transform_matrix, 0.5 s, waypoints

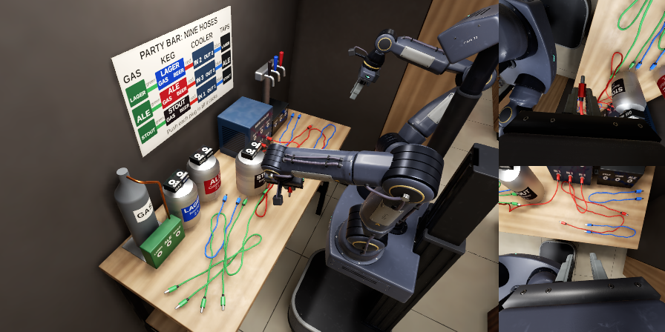R 276 -328 1163, 25 6 -97, 21 -98 0, 31. L 318 177 1058, -4 -49 -87, 98 16 -14, 14. Base. Camera 106 814 1759, 36 -64 -68, -86 -50 1
right matrix: 0.945 0.211 0.250 0.276 0.203 -0.978 0.057 -0.328 0.256 -0.003 -0.967 1.163; gripper: 0.031
left matrix: -0.210 0.977 -0.040 0.318 0.855 0.163 -0.491 0.177 -0.474 -0.137 -0.870 1.058; gripper: 0.014
base: 0.000 0.000 0.000

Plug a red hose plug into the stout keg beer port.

right matrix: 0.944 0.211 0.254 0.277 0.202 -0.977 0.060 -0.328 0.261 -0.006 -0.965 1.162
left matrix: -0.113 0.993 -0.023 0.322 0.667 0.058 -0.743 0.052 -0.737 -0.099 -0.669 1.108; gripper: 0.000
base: 0.000 0.000 0.001
